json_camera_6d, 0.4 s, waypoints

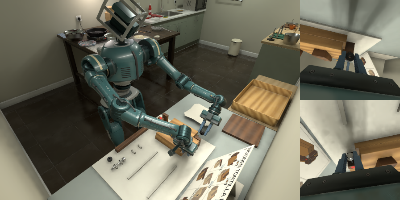R 191 275 925, 21 61 76, -75 -39 53, 21. L 306 187 1015, -49 87 -3, 74 40 -55, 26. Base. Camera 824, 1 -81 -59
{"right": {"position": [0.191, 0.275, 0.925], "rotation": [-0.624, 0.684, -0.378, -0.752, -0.394, 0.528], "gripper": 0.021}, "left": {"position": [0.306, 0.187, 1.015], "rotation": [0.469, 0.287, 0.836, 0.737, 0.395, -0.549], "gripper": 0.026}, "base": [0.000, 0.000, 0.000]}

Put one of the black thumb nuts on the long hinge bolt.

{"right": {"position": [0.195, 0.273, 0.928], "rotation": [-0.623, 0.684, -0.380, -0.753, -0.392, 0.529], "gripper": 0.016}, "left": {"position": [0.306, 0.186, 1.015], "rotation": [0.466, 0.292, 0.835, 0.736, 0.396, -0.549], "gripper": 0.000}, "base": [0.000, 0.000, 0.000]}
